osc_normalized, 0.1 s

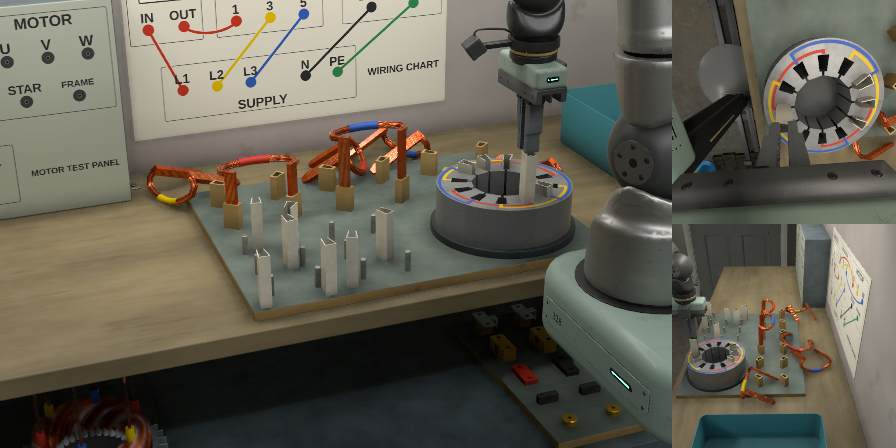R 28 -327 975, 0 0 -100, 1 -100 0, 8. Base. Camera 739 982 1532, -28 -86 -42, -95 32 -2

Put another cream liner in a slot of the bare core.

[0.001, 0.001, -0.018, 0.000, 0.000, 0.000, 0.83, 0.000, 0.000, 0.000]
